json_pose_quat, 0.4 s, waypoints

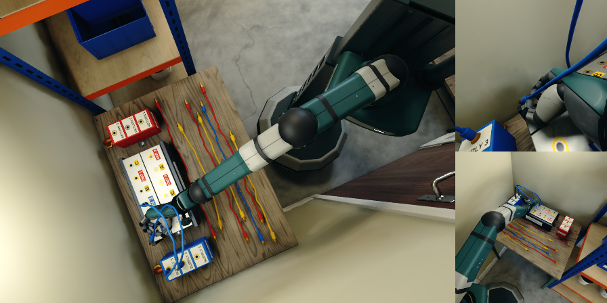R 781 -432 107, 89 11 -45, 11 -99 -1, 2, tips 18 34 106, 18 57 107, 6 43 74. Base. Camera 522 -269 1032, -11 -6 -99, -42 91 -1
{"arm": {"position": [0.781, -0.432, 0.107], "rotation": [0.035, -0.849, -0.044, -0.526], "gripper": 0.002, "thumb": [0.018, 0.034, 0.106], "index": [0.018, 0.057, 0.107], "middle": [0.006, 0.043, 0.074]}, "base": [0.000, 0.000, 0.000]}

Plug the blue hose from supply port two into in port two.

{"arm": {"position": [0.781, -0.432, 0.108], "rotation": [0.036, -0.849, -0.044, -0.526], "gripper": 0.000, "thumb": [0.019, 0.040, 0.104], "index": [0.020, 0.050, 0.105], "middle": [0.007, 0.043, 0.068]}}
